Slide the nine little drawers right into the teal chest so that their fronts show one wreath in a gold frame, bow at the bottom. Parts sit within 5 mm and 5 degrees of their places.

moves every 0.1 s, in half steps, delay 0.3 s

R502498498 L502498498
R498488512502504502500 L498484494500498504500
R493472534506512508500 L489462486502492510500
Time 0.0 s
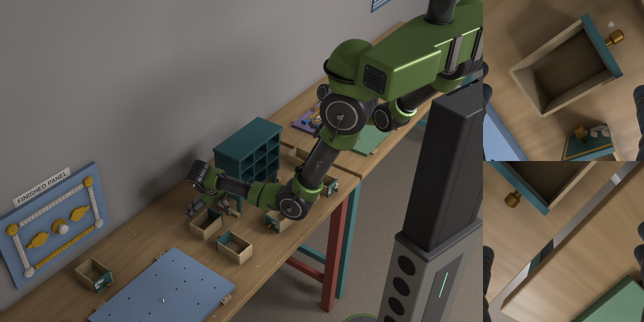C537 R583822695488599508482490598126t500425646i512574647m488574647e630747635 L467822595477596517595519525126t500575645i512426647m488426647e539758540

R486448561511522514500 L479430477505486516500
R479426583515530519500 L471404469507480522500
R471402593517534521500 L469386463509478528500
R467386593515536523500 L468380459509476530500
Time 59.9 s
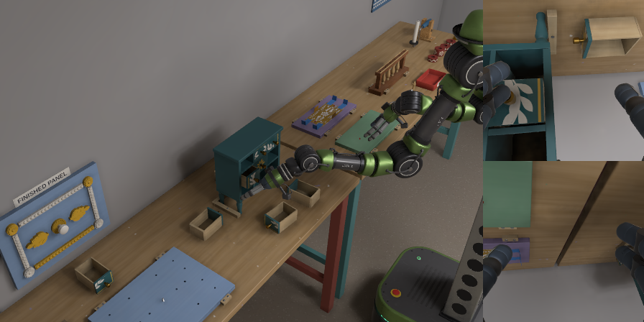C537 R632804697443581514464490407095t500443645i512555647m488556647e738780696 L507799600441573534437485423096t500557645i512444647m488443647e637772605

Lm500502500
hold
hold
L521494485t500505500i500495500m500497500
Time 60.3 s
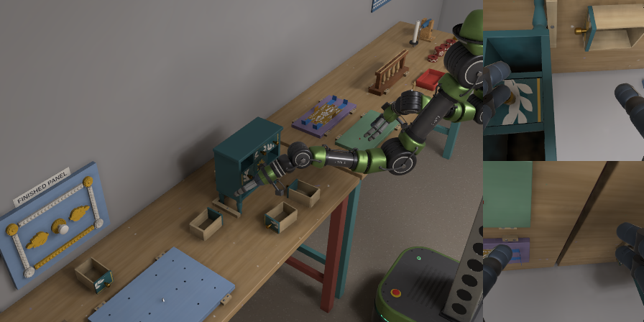C537 R632804697443581514464490407095t500443645i512555647m488556647e738780696 L502799604441573534437485423096t500557645i512444647m488443647e632770607

L545496472500498500500t500513500i500487500m500487500
L575506479500498494500i500487500m500486500
L596516501502496490500t500509500m500491500
L605526528503496486500
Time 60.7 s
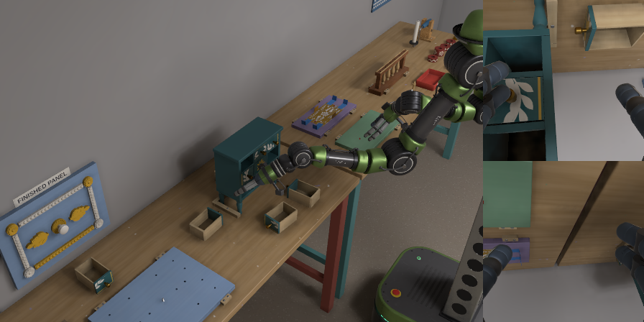C537 R632804697443581514464490407095t500443645i512555647m488556647e738780696 L504799603441573534437485423101t500560645i512442647m488442647e632770607

L608534550503496482500
L608538562503496480500
L606538566503496478500
L608538564505496478500
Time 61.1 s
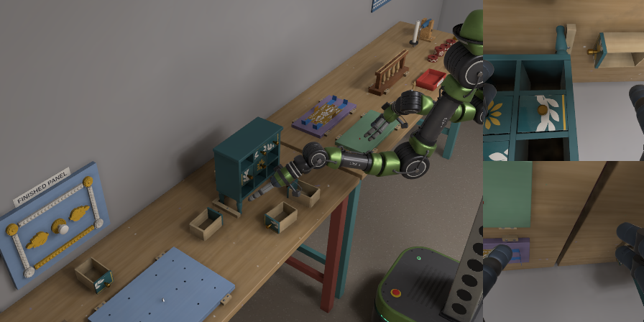C537 R632804697443581514464490407095t500443645i512555647m488556647e738780696 L519802604445576534438490422124t500571645i512430647m488429647e644775607

L608538562507496476500
L610538560507498476500
L608536558509498476500
L598532552509500478500
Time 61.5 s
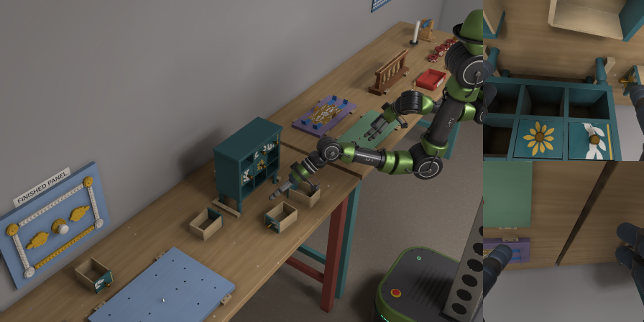C537 R632804697443581514464490407095t500443645i512555647m488556647e737780696 L538809615454582534440499420124t500571645i512430647m488430647e658778610

L584528545507500480500
L565520534505500484500
L547514524504500488500
L526506513
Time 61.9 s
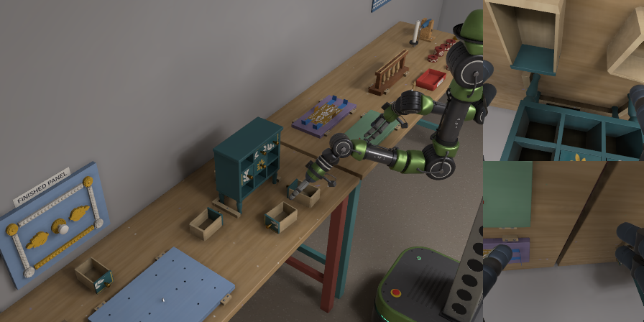C537 R632804697443581514464490407095t500443645i512555647m488556647e737780696 L555816625465586538442512420124t500571646i512430647m488430647e669780611

hold
hold
hold
hold
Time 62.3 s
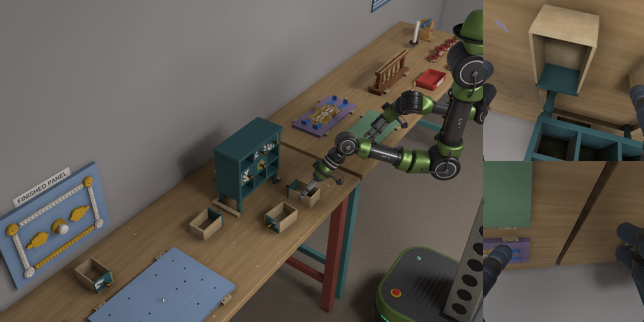C537 R632804697443581514464490407095t500443645i512555647m488556647e737780696 L563818629470587539443517420124t500571646i512430647m488430647e674780611

L492524512502502500500t500492500i500508500m500508500
L483550523502504500500t500488500i500511500m500511500
L477572533t500489500i500511500m500511500
L477574533t500489499i500510499m500510499
L483560527t500489500i500511500m500511500
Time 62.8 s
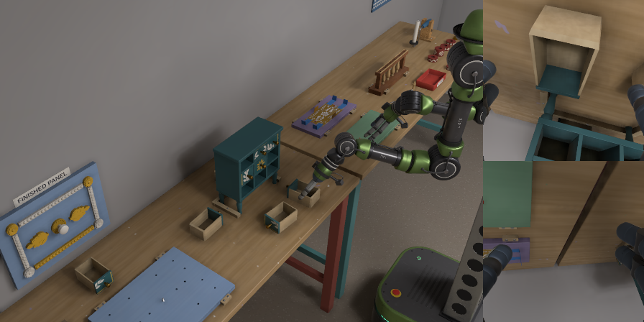C537 R632804697443581514464490407095t500443645i512555647m488556647e737780696 L562821631471587540442518420115t500567646i512435647m488434647e674780611

L491542518t500488500i500511500m500511500
Lt500488500i500512500m500512500
Lt500488500i500511500m500511500
L502500500t500489500i500512500m500512500
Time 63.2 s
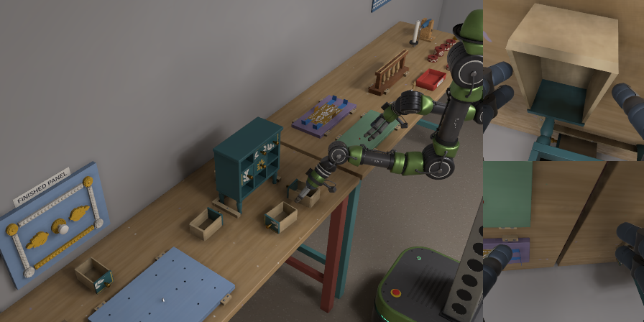C537 R632804697443581514464490407095t500443645i512555647m488556647e737780696 L558833636472587541441518421087t500552645i512448647m488448647e670780611

Lt500497500i500502500m500502500
Lt500488498i500508499m500509499
L502496500t500478496i500514498m500516498
L502480500t500476495i500517497m500519497
L502462500t500474495i500521497m500522497
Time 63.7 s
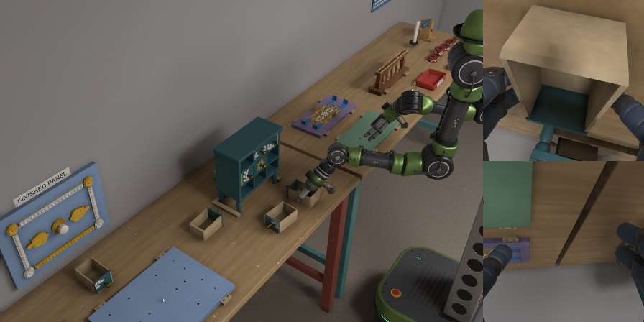C537 R632804697443581514464490407095t500443645i512555647m488556647e737780696 L558834636471587541441518421068t500543646i512458647m488457647e669780612

L502440500
L502428500
L502426502
L502436502
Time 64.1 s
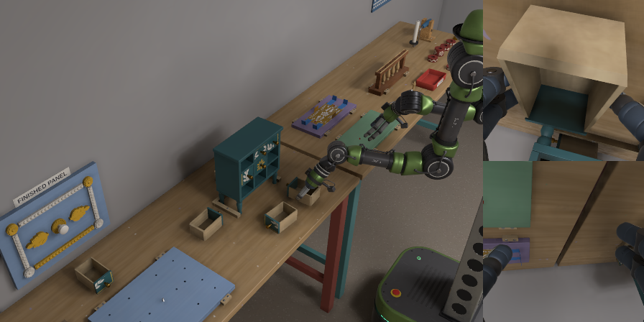C537 R632804697443581514464490407095t500443645i512555647m488556647e737780696 L558831636472587541441518421066t500541645i512459647m488457647e669780612

L502458500
hold
hold
L504496500
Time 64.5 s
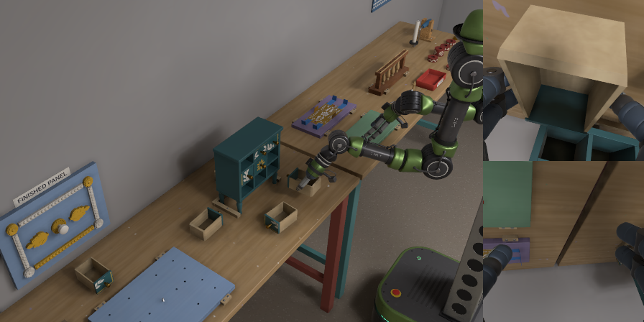C537 R632804697443581514464490407095t500443645i512555647m488556647e737780696 L558820636471587541441518421066t500541645i512459647m488457647e668780612

hold
hold
L515488513508490492500
L527478529515476483500
L540466551527462475500
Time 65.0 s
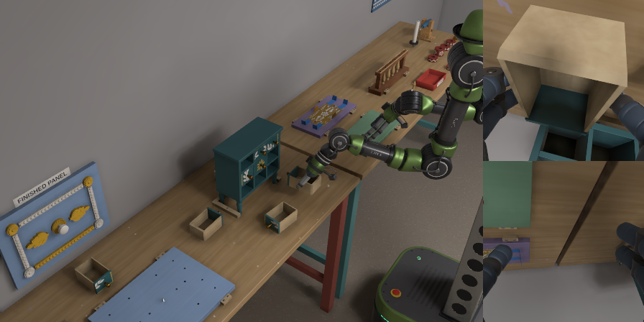C537 R632804697443581514464490407095t500443645i512555647m488556647e737780696 L558818636472587541441518421065t500541645i512459647m488457647e668780612

L548460564535450467500
L547460576539444463500
L539462583541440460500
L521470585541438460500
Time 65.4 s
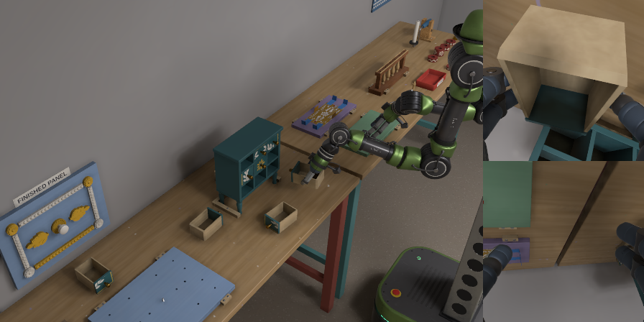C537 R632804697443581514464490407095t500443645i512555647m488556647e737780696 L562814642473585546456532416065t500541645i512459647m488457647e667780612

L505476586541436460500
L483482585539432463500
L467488585535430465500
L453492584529428467500
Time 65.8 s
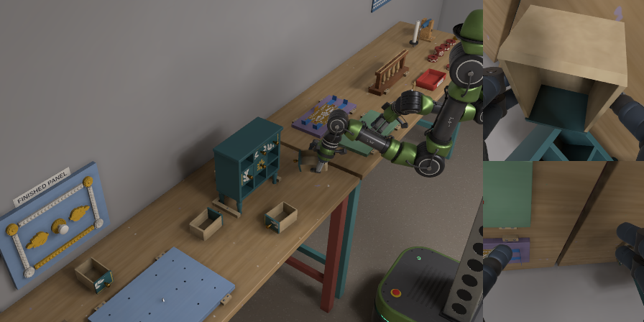C537 R632804697443581514464490407095t500443645i512555647m488556647e737780696 L567808657473578556497558418065t500541645i512459647m488457647e663779614

L445492584523424471500
L441492582515422473500
L443492580507418476500
L449492576501418478500
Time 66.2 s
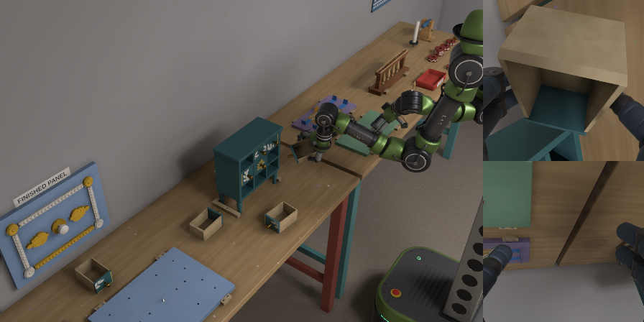C537 R632804697443581514464490407095t500443645i512555647m488556647e737780696 L561807671464573558541569440065t500541645i512459647m488457647e653777619

L459494572495418478500
L468496563491418476500
L478496555489420474500
L492498542487420472500
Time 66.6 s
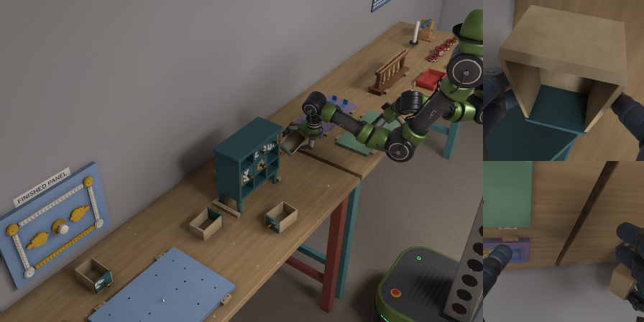C537 R632804697443581514464490407095t500443645i512555647m488556647e737780696 L550806685450577540573562471065t500541645i512459647m488457647e641772627

L503500532485422471500
L515504519483422467500
L524504509481424465500
L534504499481424463500
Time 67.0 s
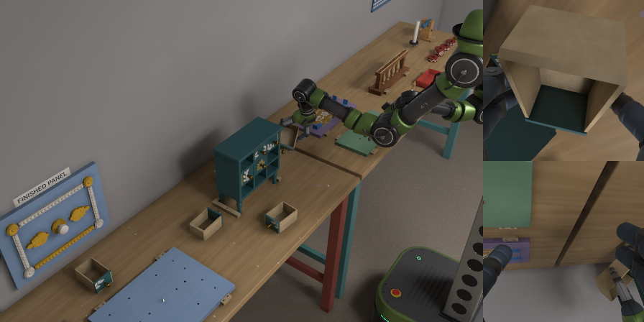C537 R632804697443581514464490407095t500443645i512555647m488556647e737780696 L546806693451587510587549507065t500541645i512459647m488457647e630764639

L544506488481426463500
L555510478481426463500
L565516468483426463500
L574524457483426463500
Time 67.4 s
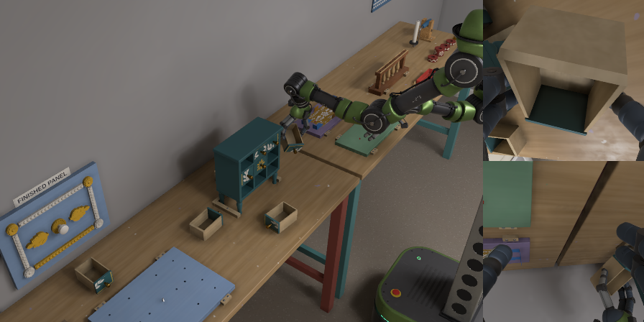C537 R632804697443581514464490407095t500443645i512555647m488556647e738780696 L550808694473594482585533542065t500541645i512459647m488457647e622755647

L580532451483426463500
L582544447483432465500
L576554449485440469500
L557570464489458478500
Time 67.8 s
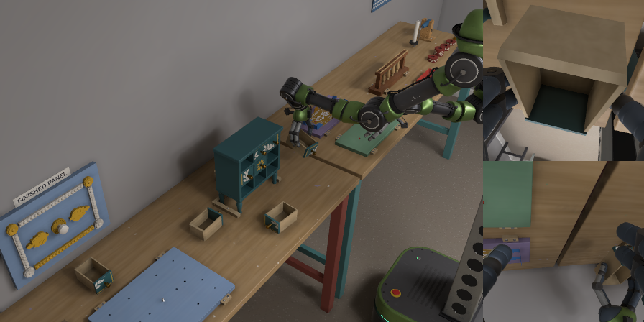C537 R632804697443581514464490407095t500443645i512555647m488556647e738780696 L560811690502595468568522570065t500541645i512459647m488457647e619753647

L533580479494476488500
L516576489
L506562496
L502546498
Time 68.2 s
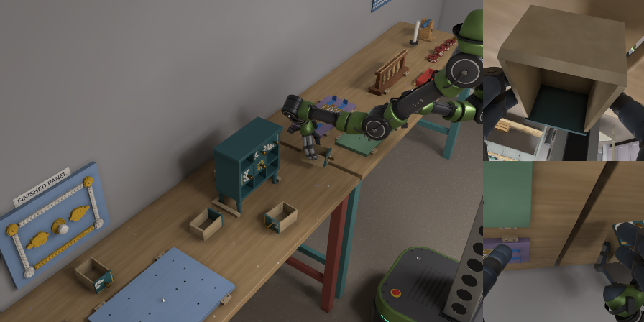C537 R632804697443581514464490407095t500443645i512555647m488556647e738780696 L573820682532588466543519589065t500541645i512459647m488457647e622758641

L502534498
L502518498
hold
L504500500
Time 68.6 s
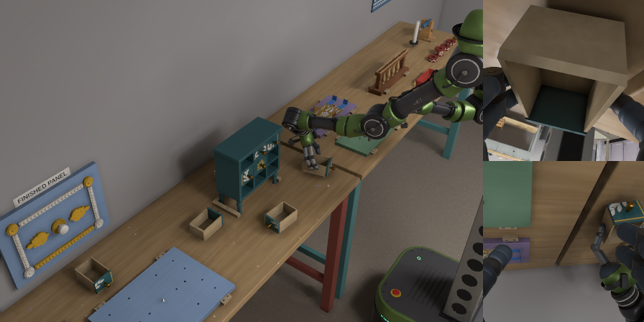C537 R632804697443581514464490407095t500443645i512555647m488556647e738780696 L575832680536587466539519590065t500541645i512459647m488457647e621757641

hold
hold
hold
R515498517 L502498500t500481497i500515498m500517498
R529498535 L500496502t500493500i500505500m500506500
